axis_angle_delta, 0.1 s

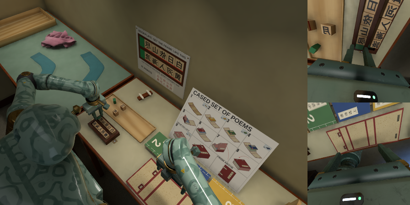R 383 -230 215, -1 0 -100, -1 -100 0, 110. L 399 315 53, 0 0 -100, -100 -3 0, 28. Base. Camera 133 -392 994, 45 46 -77, 72 -69 1

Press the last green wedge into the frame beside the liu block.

right position: 0.0 0.0 0.0
left position: 0.6 0.2 2.6; rotation: 0.00 0.01 1.00 3.0; gripper: 3.3
base: 0.0 0.0 0.0
